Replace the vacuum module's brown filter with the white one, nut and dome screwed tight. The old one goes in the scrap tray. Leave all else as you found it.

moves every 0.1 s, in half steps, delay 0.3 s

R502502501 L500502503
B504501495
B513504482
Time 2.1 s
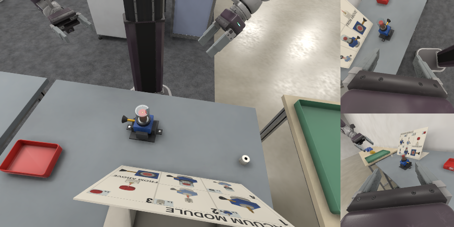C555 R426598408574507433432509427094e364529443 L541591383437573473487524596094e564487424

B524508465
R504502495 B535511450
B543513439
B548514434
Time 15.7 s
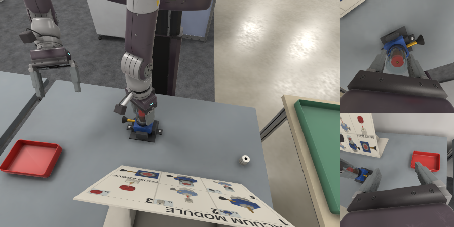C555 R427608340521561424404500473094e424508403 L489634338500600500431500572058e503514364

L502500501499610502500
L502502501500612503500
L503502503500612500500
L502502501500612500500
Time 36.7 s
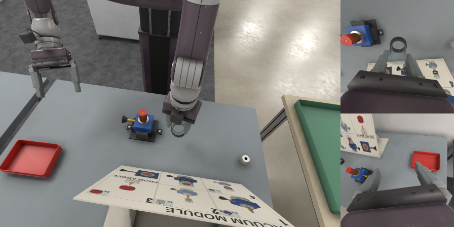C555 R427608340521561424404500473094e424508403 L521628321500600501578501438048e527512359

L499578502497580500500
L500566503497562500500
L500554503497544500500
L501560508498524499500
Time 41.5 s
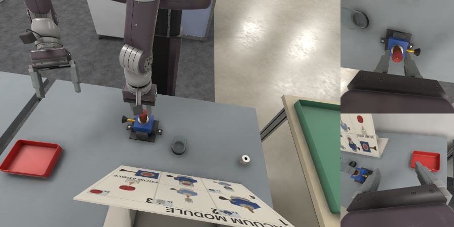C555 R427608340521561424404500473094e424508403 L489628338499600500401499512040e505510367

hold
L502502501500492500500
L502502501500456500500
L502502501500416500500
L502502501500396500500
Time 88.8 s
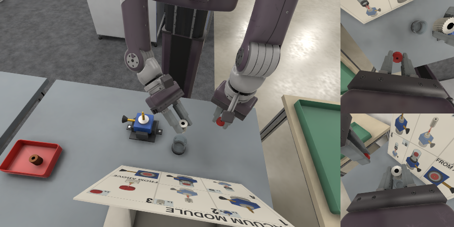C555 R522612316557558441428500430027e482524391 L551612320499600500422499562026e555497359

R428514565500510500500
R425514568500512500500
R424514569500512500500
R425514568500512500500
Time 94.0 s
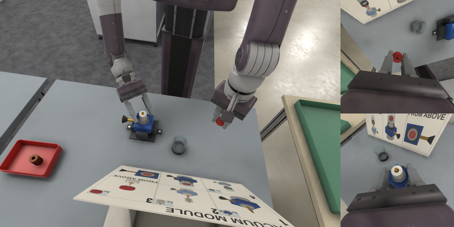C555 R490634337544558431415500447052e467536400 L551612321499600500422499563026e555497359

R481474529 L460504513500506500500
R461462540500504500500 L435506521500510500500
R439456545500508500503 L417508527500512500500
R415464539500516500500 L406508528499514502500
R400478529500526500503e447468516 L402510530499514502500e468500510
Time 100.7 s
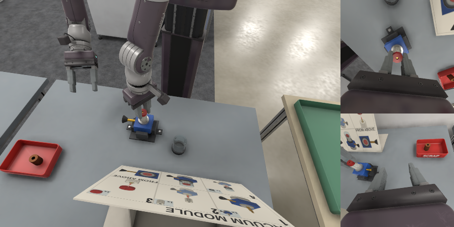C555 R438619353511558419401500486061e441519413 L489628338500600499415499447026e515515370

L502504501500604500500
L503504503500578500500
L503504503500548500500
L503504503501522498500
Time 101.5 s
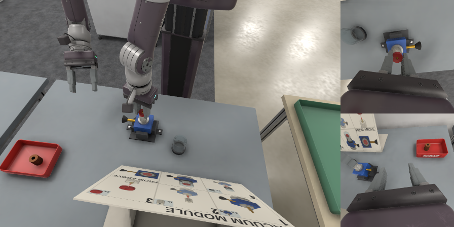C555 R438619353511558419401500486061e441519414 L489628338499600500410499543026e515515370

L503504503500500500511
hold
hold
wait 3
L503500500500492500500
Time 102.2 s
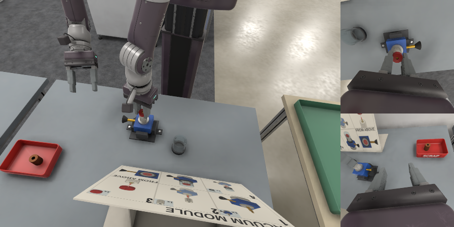C555 R438619353511558419401500486061e441519414 L489628338499600500410499543026e515515370

L503500500500454500500
L502500501500412500500
L502502501500392500500
L502502501500390500500
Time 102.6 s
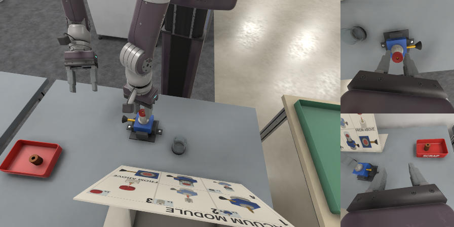C555 R438619353511558419401500486061e441519414 L489628338499600500407499538037e515515369

L502502501500388500500
L502500501500388500500
L502500501500390500500
L502500501500390500500
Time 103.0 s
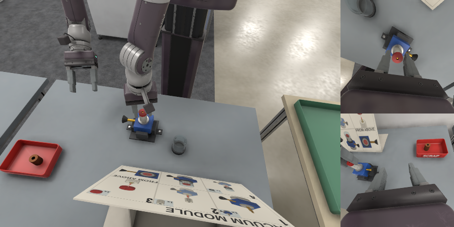C555 R438619353511558419401500486061e441519414 L489628338499600499408499462037e515515370

L502502501500388500500
L504502501500388500500
L504500501500388500500
L502500501500388500500
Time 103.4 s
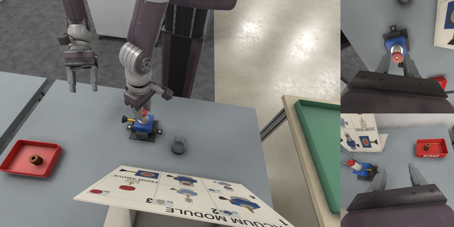C555 R438619353511558419401500486061e441519414 L489628338500600499466499406037e515515370

L502502501501390498500
L503502503501390498500
L502500501500388500500
L502500501499388502500
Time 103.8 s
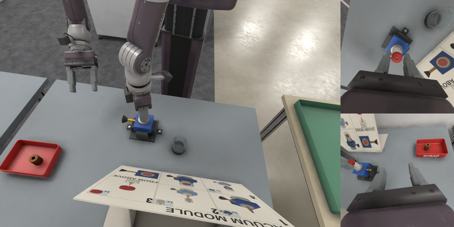C555 R438619353511558419401500486061e441519414 L489628338501600500555499417037e515516370

L502500501499388502500
L502500501500390500500
L502502501500390500500
L502502501500388500500
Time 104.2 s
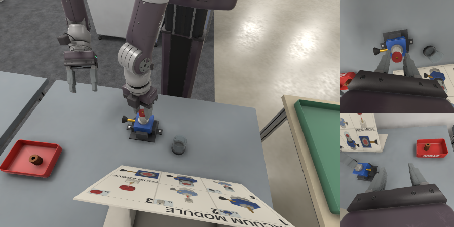C555 R438619353511558419401500486061e441519414 L489628338501600500597499474037e515516370

L502500501500388500500
L502500501500388500500
L502500501500388500500
L502502501500390500500
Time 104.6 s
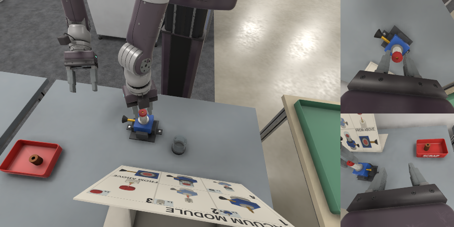C555 R438619353511558419401500486061e441519414 L489628338500600501579499562037e515516369

L503502500497390500500
L503502500497394500500
L502500501500422500500
L503500503500452500500
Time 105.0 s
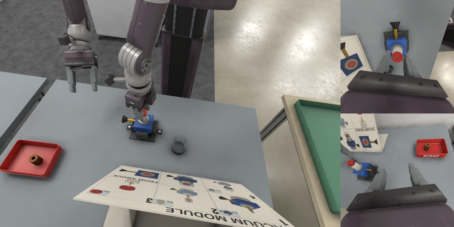C555 R438619353511558419401500486061e441519414 L489628338500600501518499598037e515516369

L503502503500478500500
hold
hold
L502500501500500500484
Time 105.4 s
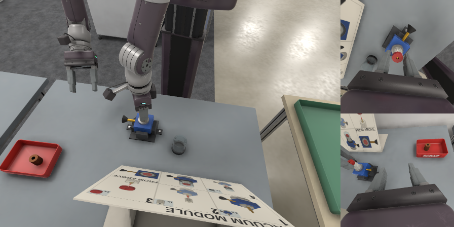C555 R438619353511558419401500486061e441519414 L489628338499600500468499595037e515515369

hold
hold
hold
L503500500500508500494
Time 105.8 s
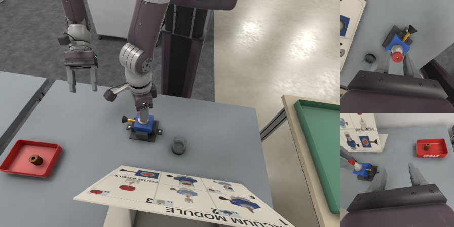C555 R438619353511558419401500486061e441519414 L489628338500600501467499594026e515516369

L503500500500546500500
L502500501500588500500
L502502501499608502500
L502502501500610500500
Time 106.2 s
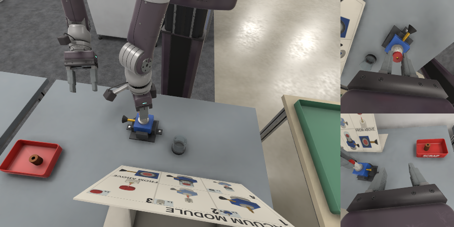C555 R438619353511558419401500486061e441519414 L489628338500600501480499598026e515516369

L502502501500610500500
L504502501502612501500
L504502501502612501500
L503502503500612500500
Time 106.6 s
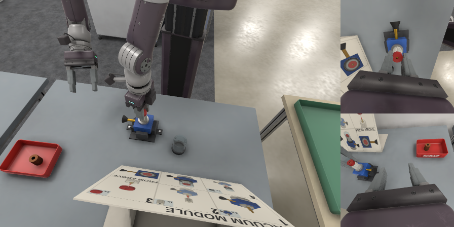C555 R438619353511558419401500486061e441519414 L489628338500600500557500582026e515516370

L503502503500612500500
L504502501500612500500
L504502501500610500500
L504502501500610500500
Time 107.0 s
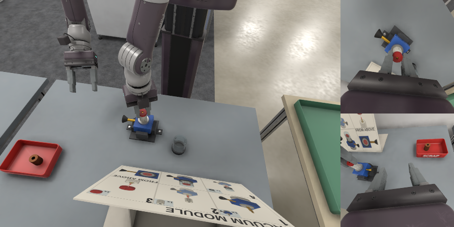C555 R438619353511558419401500486061e441519414 L489628338500600500600500503026e515516370

L504502501501612498500
L504502501501612498500
L504502501500612500500
L504502501500612500500
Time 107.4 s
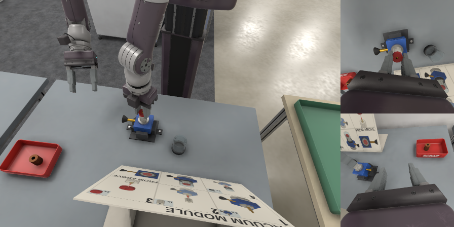C555 R438619353511558419401500486061e441519414 L489628338500600500577500436026e515516370

L504502501498610499500
L503502503498610499500
L503502503500612500500
L504502501500612500500
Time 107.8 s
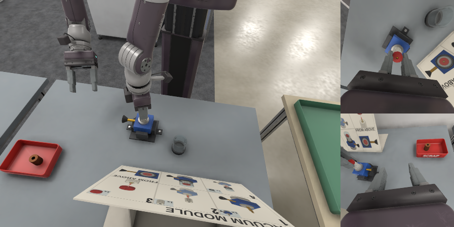C555 R438619353511558419401500486061e441519414 L489628338500600499505499400026e515516370

L504502501500612500500
L504502501500610500500
L504502501500610500500
L503502500500610500500
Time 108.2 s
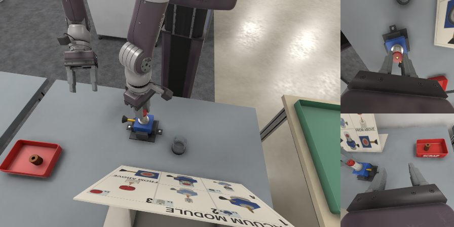C555 R438619353511558419401500486061e441519414 L489628338499600499423499436026e515515370

L502502501498612499500
L503502503500606500500
L503502500500580500500
L503502500500548500500
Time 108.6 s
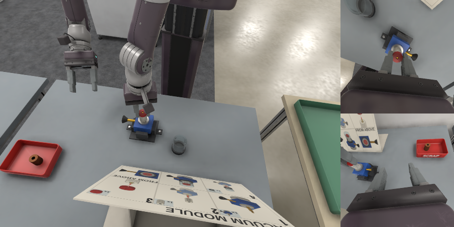C555 R438619353511558419401500486061e441519414 L489628338499600500400499503026e515516370

L503502500500522500500
hold
hold
L502502501500500500511
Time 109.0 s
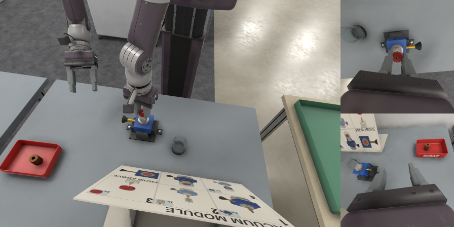C555 R438619353511557419401500486061e441519414 L489628338499600500410499543026e515516369

hold
hold
hold
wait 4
L504500501500492500500
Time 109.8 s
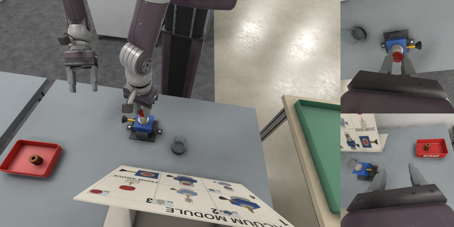C555 R438619353511558419401500486061e441519414 L489628338499600500410499543037e515516370

L504500501500454500500
L502500501500412500500
L502502501498392499500
L502502501498390499500
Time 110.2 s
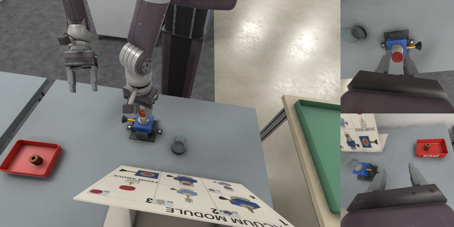C555 R438619353511558419401500486061e441519414 L489628338499600500402499521037e515516369

L502502501500388500500
L502500501500388500500
L503500503500388500500
L503500503500390500500
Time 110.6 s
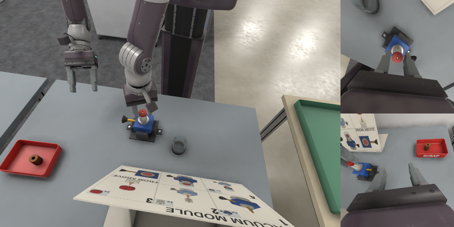C555 R438619353511558419401500486061e441519414 L489628338500600499412500452037e515516370

L503502503500390500500
L503502500500388500500
L502502501500388500500
L502500501500388500500
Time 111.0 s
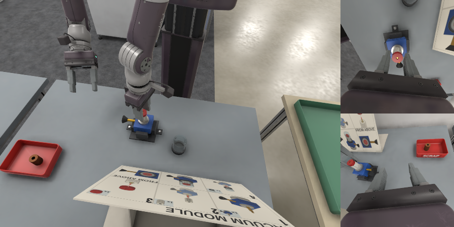C555 R438619353511558419401500486061e441519414 L489628338500600499476500403037e515516370

L502500501500388500500
L502500501500390500500
L503502503500390500500
L502502501500388500500
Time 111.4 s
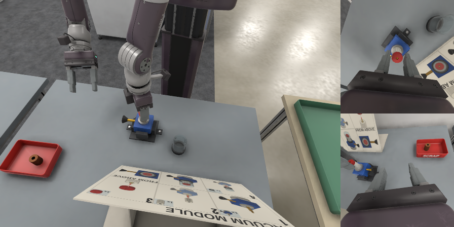C555 R438619353511558419401500486061e441519414 L489628338501600500556500417037e515516370

L502500501500388500500
L502500501500388500500
L503500503500390500500
L503502503500390500500
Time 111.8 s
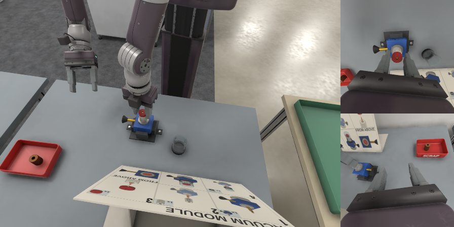C555 R438619353511558419401500486061e441519414 L489628338501600501600499495037e515516370

L503502500500388500500
L503500500500388500500
L502500501498388499500
L502500501498388499500
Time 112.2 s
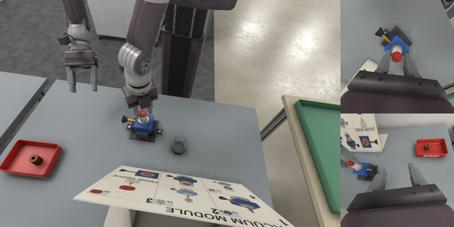C555 R438619353511558419401500486061e441519414 L489628338500600501579499562037e515516369

L502502501499390502500
L502502501499396502500
L502502501500422500500
L502500501500452500500
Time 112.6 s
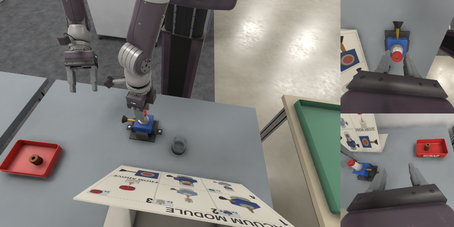C555 R438619353511558419401500486061e441519414 L489628338500600501507499600037e515516369

L502500501500478500500
hold
hold
L503502500500500500484
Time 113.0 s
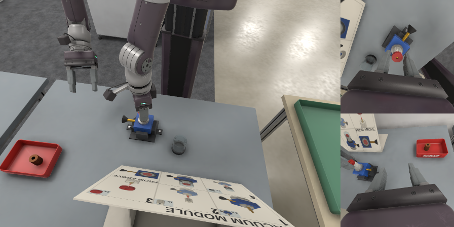C555 R438619353511558419401500486061e441519414 L489628338499600501467499594037e515516369

hold
hold
hold
L502500501499508502500
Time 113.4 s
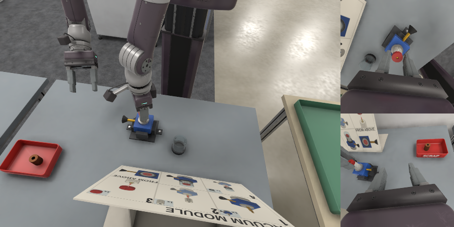C555 R438619353511558419401500486061e441519414 L489628338499600501466499594026e515516369

L502500501499546502494
L502500501500588500500
L503500503500608500500
L503502503500610500500
L503502503500612500500
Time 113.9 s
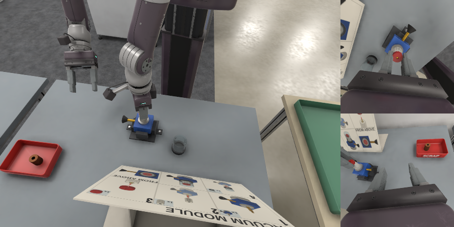C555 R438619353511558419401500486061e441519414 L489628338500600501499499600026e515516370

L503502503500612500500
L503502503500610500500
L503502503500610500500
L504502501500610500500
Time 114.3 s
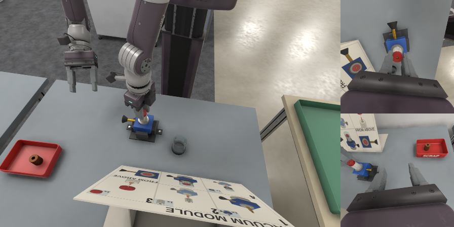C555 R438619353511558419401500486061e441519414 L489628338500600500573500568026e515516370

L504502501501612498500
L504502501501612498500
L504502501500612500500
L504502501500610500500
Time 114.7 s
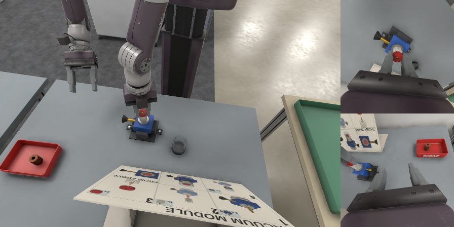C555 R438619353511558419401500486061e441519414 L489628338500600500600500503026e515516370

L504502501500612500500
L503502503501612498500
L503502503501612498500
L504502501500612500500
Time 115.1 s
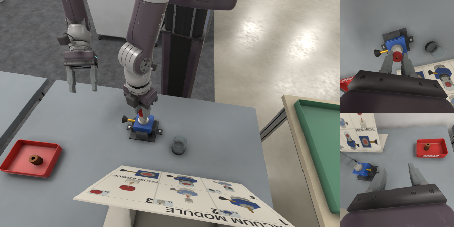C555 R438619353511558419401500486061e441519414 L489628338500600500562500422026e515516370

L504502501500612500500
L504502501500610500500
L504502501500612500500
L504502501500612500500
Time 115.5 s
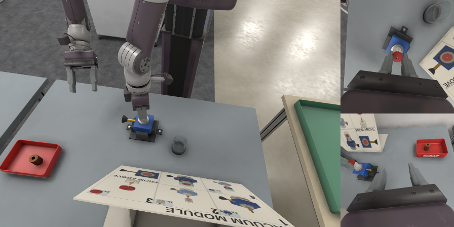C555 R438619353511558419401500486061e441519414 L489628338500600499495499400026e515516370

L504502501500612500500
L503502503500612500500
L503502503500612500500
L502502501500612500500
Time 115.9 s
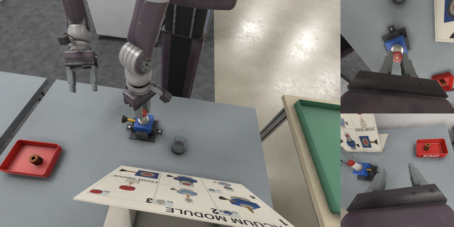C555 R438619353511558419401500486061e441519414 L489628338499600499423499436026e515515370

L503502500500604500500
L503502500500578500500
L503502500500548500500
L503502500500522500500
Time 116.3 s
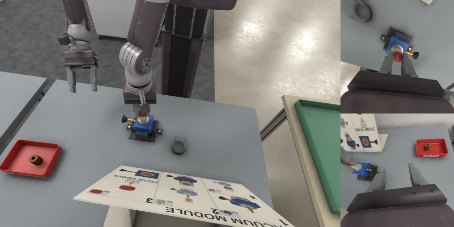C555 R438619353511558419401500486061e441519414 L489628338499600500401499513026e515516370

hold
hold
L503502500500500500511
hold
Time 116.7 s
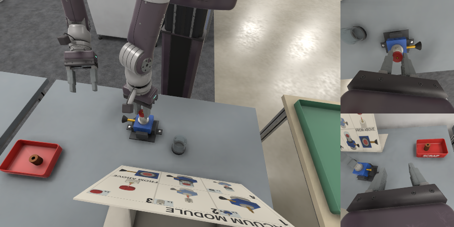C555 R438619353511558419401500486061e441519414 L489628338499600500410499543026e515516370

hold
L503500503
L502500504500492500500
L502500501500458500500
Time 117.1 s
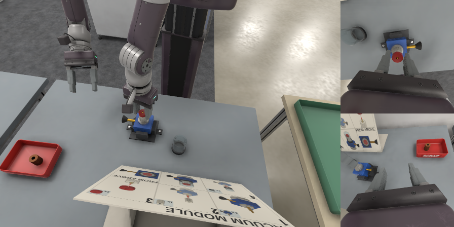C555 R438619353511558419401500486061e441519414 L489629337499600500410499543037e515516369

L502502501500420500500
L502502501500402500500
L503502503500400500500
L502500501498400499500
